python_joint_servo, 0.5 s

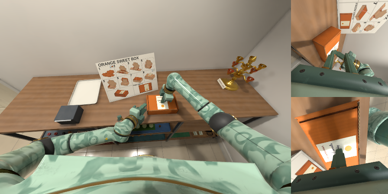R joints 44 14 -46 71 79 -108 -24, 498 -105 79, -2 16 -99, -100 -9 1, 0. L joints 24 32 -75 114 -20 -56 6, 408 20 137, 81 -45 -37, 39 -5 92, 30. Torso joints 430. Base. Head 2 54. Camera 113 3 657, 59 2 -81, 3 -100 0
right.servo_j([0.764, 0.239, -0.800, 1.245, 1.386, -1.893, -0.426])
right.gripper.move(0.000)
left.servo_j([0.420, 0.567, -1.307, 1.983, -0.344, -0.975, 0.104])
left.gripper.move(0.030)
torso.move(0.430)
base.move(0.000, 0.000, 0.000)
head.move(0.035, 0.942)

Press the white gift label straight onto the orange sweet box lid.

right.servo_j([0.677, 0.280, -0.789, 1.371, 1.373, -1.916, -0.374])
left.servo_j([0.446, 0.635, -1.308, 2.028, -0.294, -0.933, 0.085])
head.move(0.033, 0.942)
